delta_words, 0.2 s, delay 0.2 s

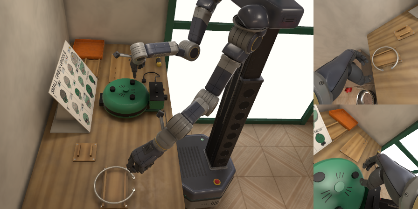R -45 914 1183, 0 100 0, -5 0 100, 34, tips 15 22 124, 23 71 126, 6 72 125, -10 40 66, -21 39 59. L 15 884 589, 0 100 0, 95 0 31, 42, tips 15 -18 124, 23 -75 126, 6 -75 125, -10 -40 66, -21 -39 60. Base. Camera 1092, 5 69 72, 100 -8 0

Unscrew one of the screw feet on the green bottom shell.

R right 2 up 2 near 2 tipaway 0 close 1t500500500i500500500m500500500r500501500l499500500 L right 3 near 2 tipaway 0 open 1t500500500i500500500m500500500r500500500l500500499 B510492508
